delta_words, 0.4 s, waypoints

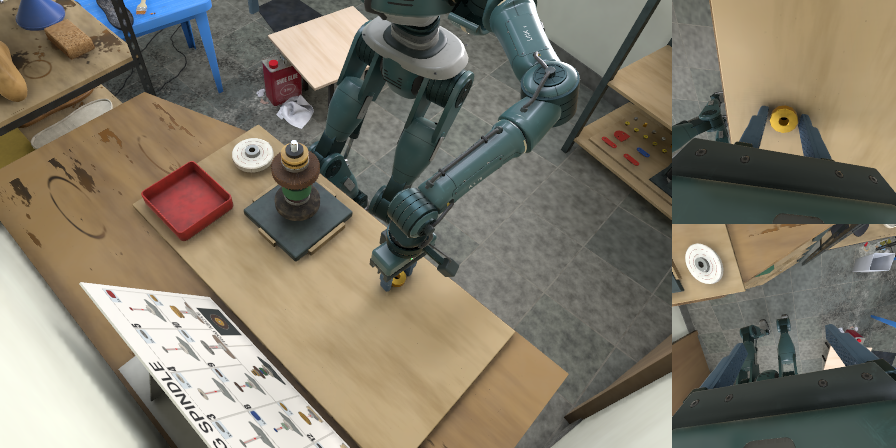R -197 596 977, 0 100 0, -75 0 66, 110. L 138 832 448, 1 100 0, -80 1 -61, 43. Base. Camera 857, 2 83 56, 100 -3 0

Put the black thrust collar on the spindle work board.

L up 8 away 3 open 13 B500500500
